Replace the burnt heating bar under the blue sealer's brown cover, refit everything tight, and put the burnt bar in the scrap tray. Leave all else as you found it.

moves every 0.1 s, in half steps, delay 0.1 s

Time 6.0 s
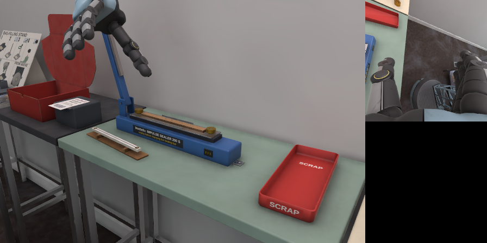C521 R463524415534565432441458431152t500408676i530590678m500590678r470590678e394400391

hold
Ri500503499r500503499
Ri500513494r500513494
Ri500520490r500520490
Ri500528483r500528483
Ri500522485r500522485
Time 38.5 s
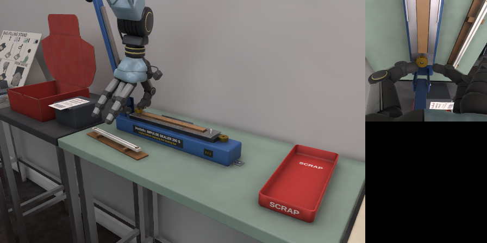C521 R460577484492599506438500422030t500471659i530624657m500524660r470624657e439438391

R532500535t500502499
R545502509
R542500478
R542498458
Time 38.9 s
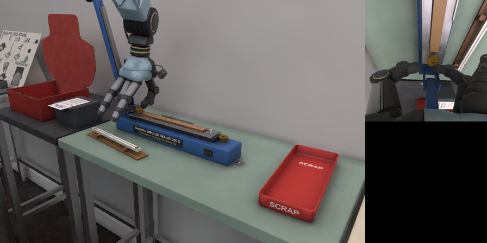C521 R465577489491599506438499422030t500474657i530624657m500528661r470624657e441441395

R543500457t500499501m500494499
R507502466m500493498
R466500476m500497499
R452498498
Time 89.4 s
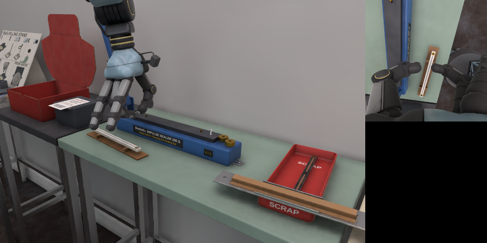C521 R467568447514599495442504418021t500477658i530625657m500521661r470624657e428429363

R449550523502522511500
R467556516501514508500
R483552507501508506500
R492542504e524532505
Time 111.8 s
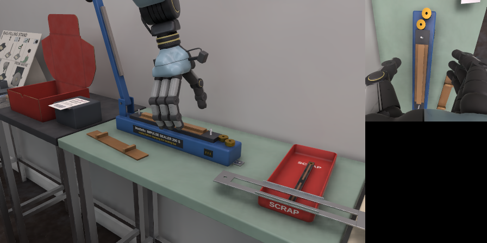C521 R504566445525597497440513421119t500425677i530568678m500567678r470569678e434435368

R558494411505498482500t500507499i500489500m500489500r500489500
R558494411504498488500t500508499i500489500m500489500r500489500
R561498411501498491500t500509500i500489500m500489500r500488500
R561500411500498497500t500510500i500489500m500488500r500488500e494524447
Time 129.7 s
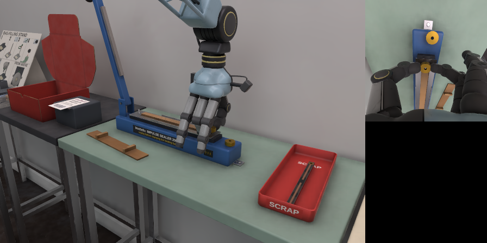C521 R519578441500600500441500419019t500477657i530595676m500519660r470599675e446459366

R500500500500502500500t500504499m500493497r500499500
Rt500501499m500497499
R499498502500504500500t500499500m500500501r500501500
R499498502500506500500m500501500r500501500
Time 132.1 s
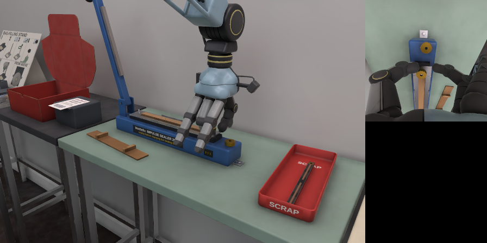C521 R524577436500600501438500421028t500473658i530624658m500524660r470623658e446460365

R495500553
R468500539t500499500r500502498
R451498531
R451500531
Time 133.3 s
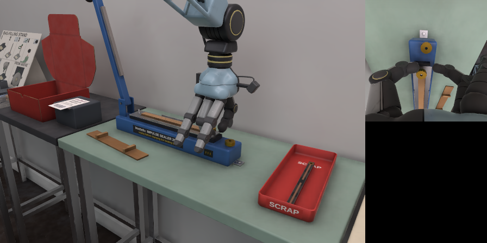C521 R523577435500600500438500421029t500473658i530624657m500525660r470622659e446459364

R495500553
R468500539t500499500
R451498531m500498500
R449500530m500495499
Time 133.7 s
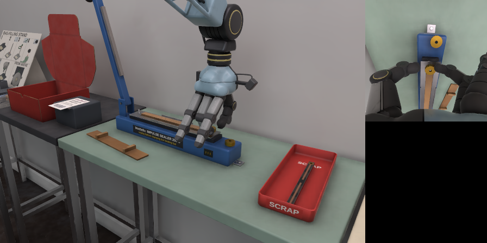C521 R520577444500600500438500421032t500473657i530624657m500529661r470622659e447458369

R464500502m500494499
R481500465
R510498451t500500501m500499500
R530500460m500501500
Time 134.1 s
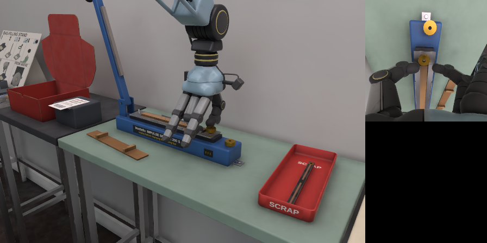C521 R515577442500600500438500421028t500472658i530624657m500524660r470622659e445455367

R542502461
R541502466t500504499
R534502500t500504499
R523500543t500502499
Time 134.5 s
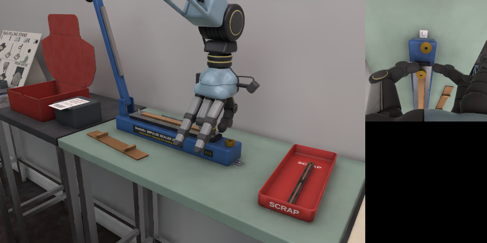C521 R524577436500600501438500421028t500473658i530624657m500525660r470622659e446460365

R495500553
R468500539e499492512
R451498531t500499500
R451500531m500495499
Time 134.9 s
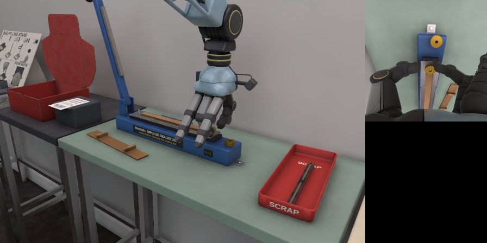C521 R521577443500600500438500421032t500474658i530624657m500529661r470622659e447460369

R464500502
R481500465
R509500450m500499500
R530500460
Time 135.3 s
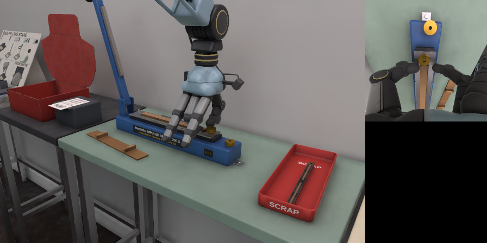C521 R516577441500600501438501421030t500471659i530624657m500524660r470622659e445456365

R542502461t500503499
R541502466m500501500
R534500500t500504499
R523500541t500502500
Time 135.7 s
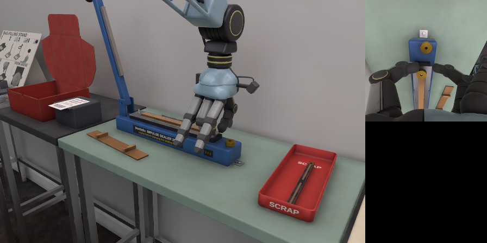C521 R524577436500600501438500421028t500473658i530624657m500525660r470622659e446460364

R495500553t500501500
R468500539t500499500
R451498531
R451500531m500495499
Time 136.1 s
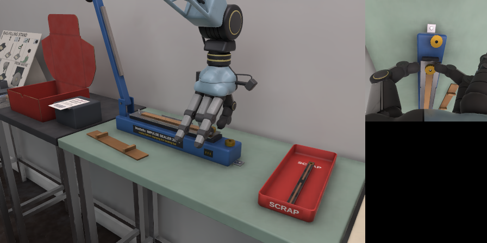C521 R521577443500600500438500421032t500474658i530624657m500529661r470622659e447460368

R464500502m500494498
R483500466m500497499
R509500463
R528502485m500501500
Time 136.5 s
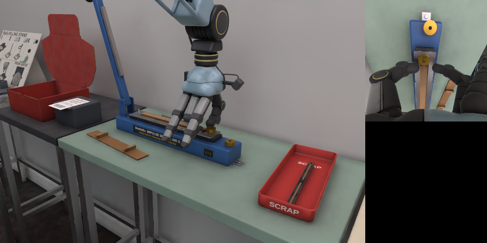C521 R515577442500600500438500421028t500472658i530624657m500524660r470622659e445456367

R527502497t500502500
hold
Rt500501500
hold
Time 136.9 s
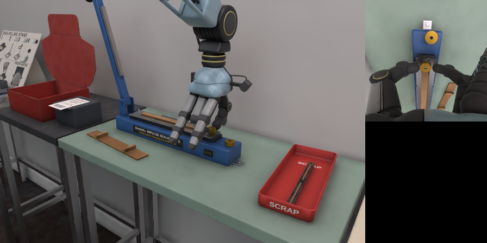C521 R519578441500600500438500421028t500473658i530624657m500525660r470622659e446458366

R500500497
R499500487
R502498477
R516498467
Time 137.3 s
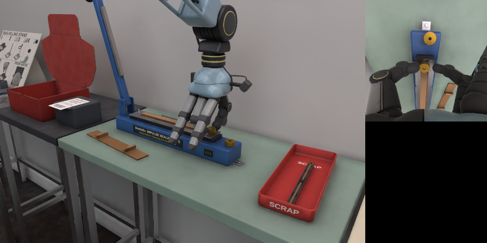C521 R519578440500600500438500421029t500472658i530624657m500525660r470622659e446458366

R528500471t500502499
R531502505
R524500542
R496498551
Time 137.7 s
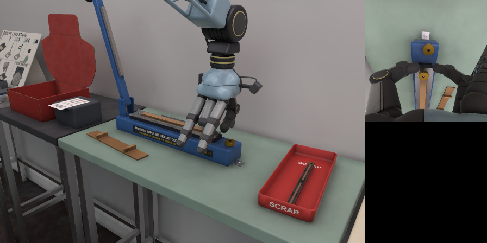C521 R525578438500600501438500421029t500473658i530624657m500525660r470622659e446460365

R468500539
R451498531
R448500532m500496499
R464500502m500494499
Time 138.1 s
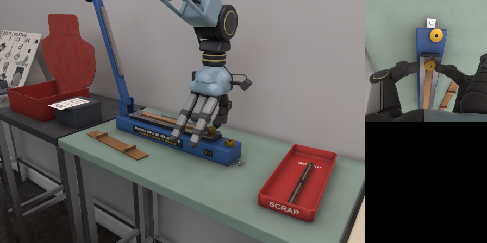C521 R519577445500600500438500421032t500473658i530624657m500529661r470622659e447459369

R481500465
R509498450m500499500
R530498460
R545502461
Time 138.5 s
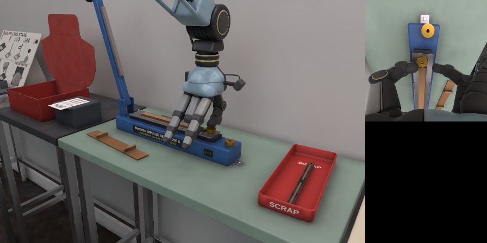C521 R516577441500600501439501421030t500470659i530624657m500524660r470622659e445456365

R541504466
R533502501t500504499
R522498542t500501500
R495500553
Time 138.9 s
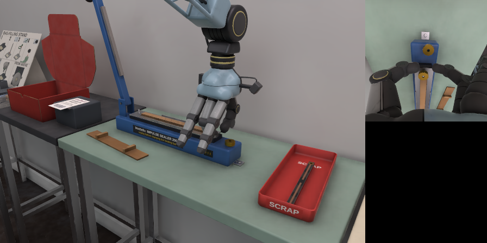C521 R525577439500600501438500421027t500474658i530624657m500524660r470622659e447461367

R468500539
R451498531m500499500
R451500531m500496499
R464500502m500495499
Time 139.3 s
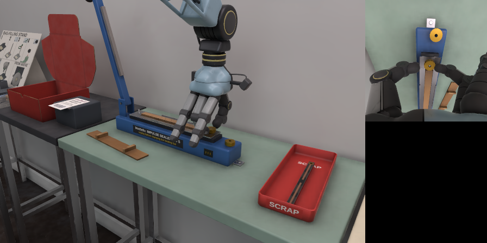C521 R517578446500600500438500421030t500474658i530624657m500527661r470622659e446457369

R481500465m500497499
R509498450m500499500
R530500460
R545502461
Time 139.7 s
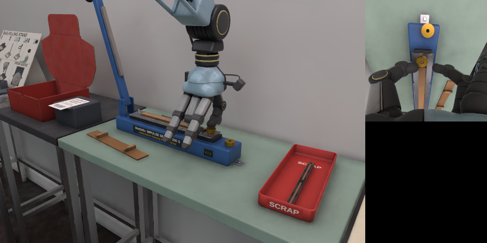C521 R516577441500600501439501421031t500470659i530624657m500524660r470622659e445455366

R544502465t500504498
R534502500t500504498
R520500541t500502499
R487502542
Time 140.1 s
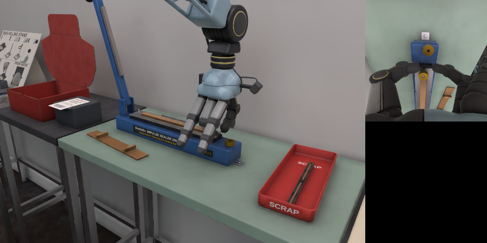C521 R525578439500600501438500421027t500474657i530624657m500524660r470622659e447461367

R460502516t500500501
R461500500
hold
hold
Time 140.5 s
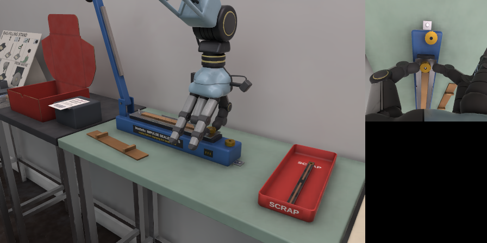C521 R519578441500600500438501421028t500474658i530624657m500524660r470622659e446458367

hold
R498480499t500499500m500501500
R502462497t500497500m500503500
R518454481502502504500
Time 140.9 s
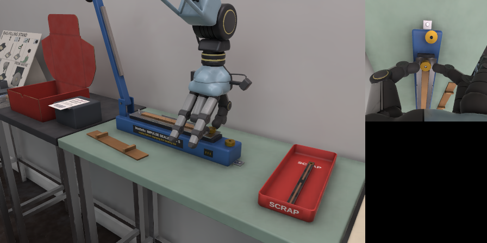C521 R519574441500600500438500421029t500473658i530624657m500525660r470622659e445456366

R536464462506504509500
R550486447509504511500
R551508445509504511500
R535526461
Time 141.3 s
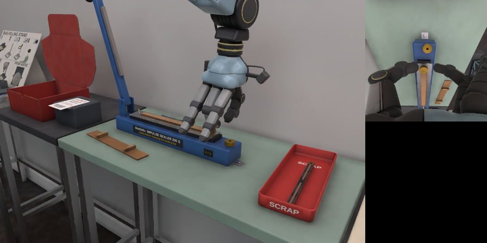C521 R528570432493600506436500423033t500471658i530624657m500527660r470622659e446462362

R517534483503502502500
R504522498
R500508500
hold
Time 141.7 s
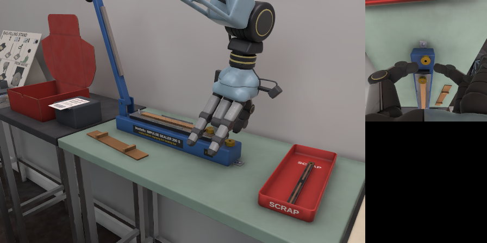C521 R530575429492599507435500424033t500471658i530624657m500527660r470622659e447466361

hold
hold
R499508502
R497516500
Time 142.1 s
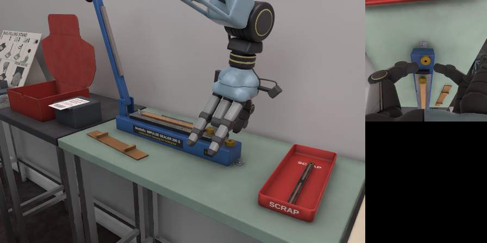C521 R530576429492599507435500424033t500471658i530624657m500527660r470622659e447466361

R497524500
R500524500
R499524502
R500524500
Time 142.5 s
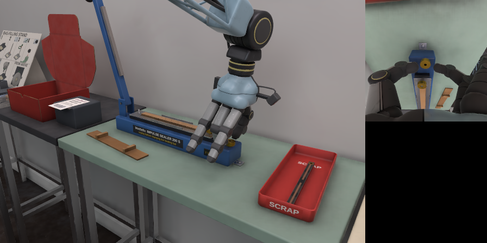C521 R530580430492599507435500424033t500471658i530624657m500527660r470622659e448468361

hold
R500504500
hold
hold
R500500500500498500500t500503500m500498500r500502498
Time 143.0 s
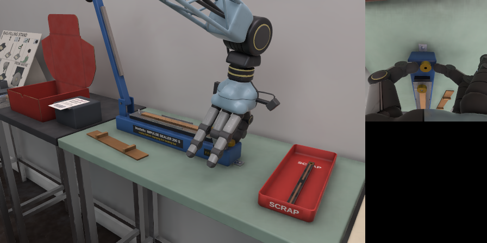C521 R530583430492599507435500424033t500471658i530624657m500527660r470622659e449470361

R500500500500496500500t500507500m500495500
R500500500500496500500t500506500m500495500
R500500500500496500500m500495500r500503497
R500500500500494500500t500503500m500495500
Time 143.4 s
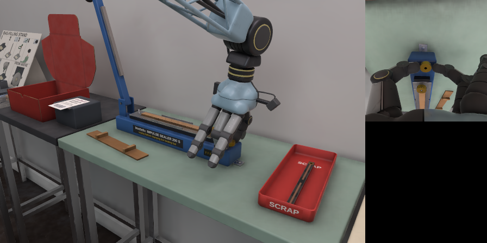C521 R530583430492599507437500422025t500475658i530624657m500523660r470621660e449470361

R500500500500494500500m500495500
R500500500500496500500t500499499i500499501m500498499r500503497
R500496500500496500500t500501498i500495504m500495497r500501499
R499480502t500504497i500493506m500492495r500496503
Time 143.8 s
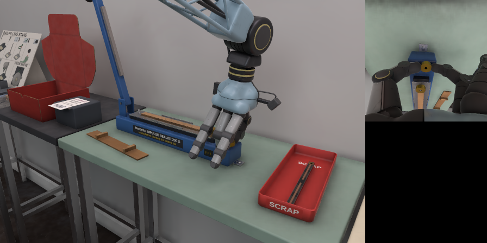C521 R530583429492599506440500420021t500476658i530624657m500521660r470620661e449471361

R497460500i500492506r500493505
R491444506500500497500t500506498i500492506m500491497r500493505
R484440513502500494500i500492506r500496503
R461444531504500488500i500492505r500499500
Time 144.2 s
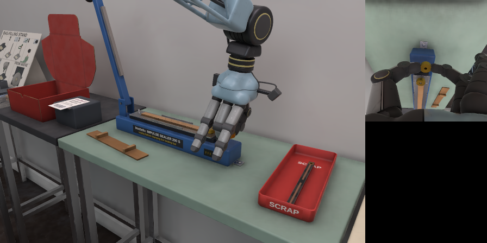C521 R529574430493600506441501419019t500477657i530615664m500519659r470608670e446463360

R441454546507500480500i500492505m500491496r500501499e462428471
R424466559508500474500i500492505r500501499
R418480564510500473500i500492505
R413488568510498475500i500492505
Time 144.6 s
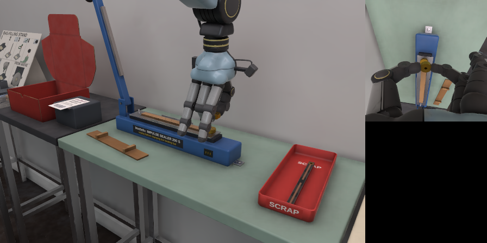C521 R519566439506599510442512420019t500477658i530606670m500519660r470604673e440451356

R412492570509498480500i500491504
R413494568508500489500
R414498569506500499500
R416502571501500508500
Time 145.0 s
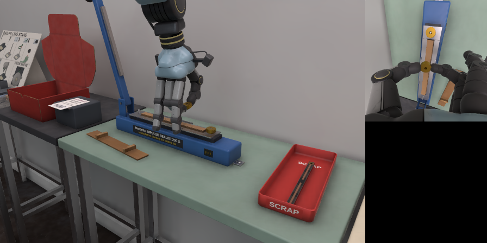C521 R499564455521596517445526421019t500477658i530595675m500519660r470603673e431434363

R419504570498498513500
R420506571493498520500
R420508571490500525500
R422510572489500526500
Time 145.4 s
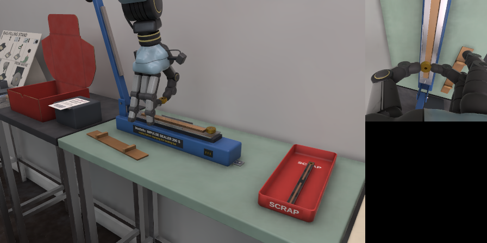C521 R481565470511598514443518420019t500477658i530595676m500519660r470603673e434434373

R426510567489500526500
R440508553491500523500
R456508538493500517500
R479502519
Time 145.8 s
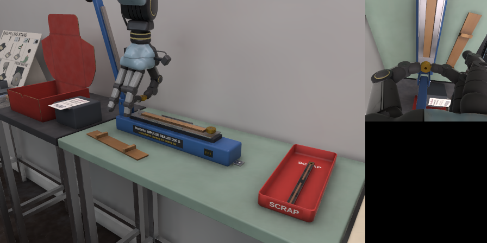C521 R467567482494600507441502420019t500477658i530595676m500519660r470603673e439439384

R493500507499498504500
hold
hold
hold
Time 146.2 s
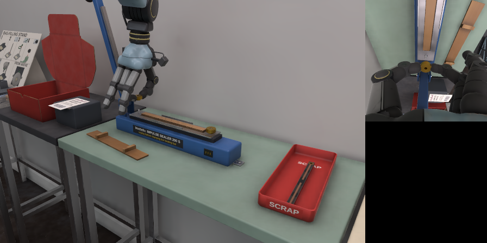C521 R465568484491599506441500419019t500477658i530595676m500519660r470603673e440440384

hold
hold
R500508500
R499518502e507512500
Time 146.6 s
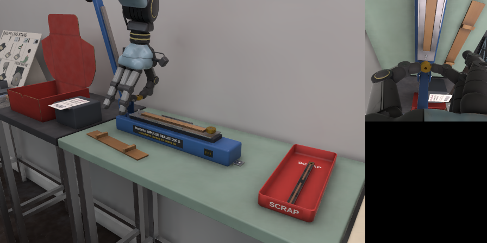C521 R465568484491599506441500419019t500477658i530595676m500519660r470603673e440440384

R499528502e510518502
R500530500e509516504
R500526500e508514503
R500520500e506510502
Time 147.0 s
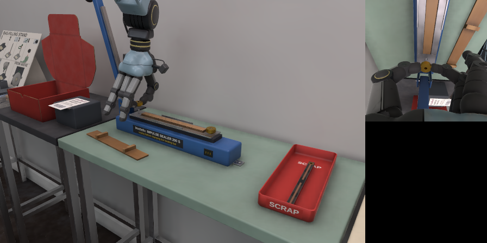C521 R465573484491599506441500419019t500477658i530595676m500519660r470603673e442443385

R498516499e505506503
R498514499e503506502
R500514500e503506502
R500512500e503506502
